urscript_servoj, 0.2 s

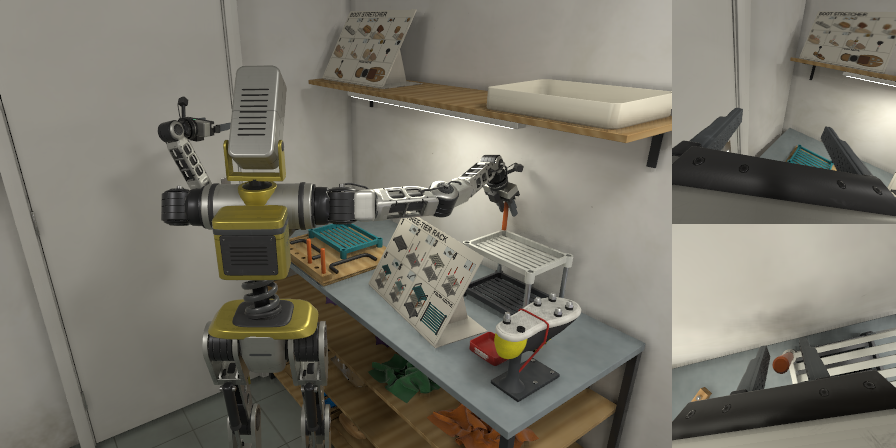R joints 71 72 -49 38 59 -70 20, 427 -777 270, 28 -42 -87, -83 -55 0, 42. L joints 63 -2 20 124 31 -109 -18, 491 220 575, 90 -43 -7, -43 -90 -7, 110. Torso joints 482. Base. Camera -1224 -275 914, 92 5 -38, 4 -100 -3
servoj([1.2381, 1.2571, -0.8583, 0.6647, 1.0256, -1.2298, 0.3406]) # right
rq_move(158) # right
servoj([1.1015, -0.0416, 0.3550, 2.1681, 0.5429, -1.9017, -0.3065]) # left
rq_move(0) # left
set_torso([0.482])
set_base([0.000, 0.000, 0.0000])

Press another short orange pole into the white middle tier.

servoj([1.2748, 1.2537, -0.8559, 0.6606, 1.0040, -1.2568, 0.3299]) # right
servoj([1.1011, -0.0413, 0.3558, 2.1685, 0.5435, -1.9019, -0.3067]) # left
set_base([0.000, 0.000, 0.0004])
